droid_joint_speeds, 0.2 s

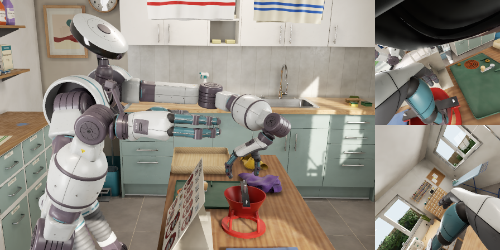R joints 26 43 52 123 66 -68 79, 549 -599 1393, 79 61 -6, 61 -79 3, 119, tips 21 -14 152, 30 130 154, 6 130 155. L joints 106 14 -95 67 120 -104 -110, 689 -11 1022, -1 13 -99, 98 21 2, 91, tips 21 -5 153, 33 -116 155, 9 -117 155. Torso joints 511. Base. Camera 640 -1474 1612, -13 96 -26, 99 13 1

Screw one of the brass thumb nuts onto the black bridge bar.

[-0.01, -0.01, 0.00, -0.01, 0.01, 0.00, -0.02, 0.00, 0.000, 0.000, 0.000, 0.000, 0.000, 0.000, 0.000, 0.000, 0.000, -0.12, 0.58, 0.05, 0.37, 0.05, 0.39, 0.45, 0.39, 0.000, -0.036, -0.001, 0.000, 0.037, 0.001, 0.000, 0.035, 0.000, 0.004, 0.000, 0.000, 0.00]
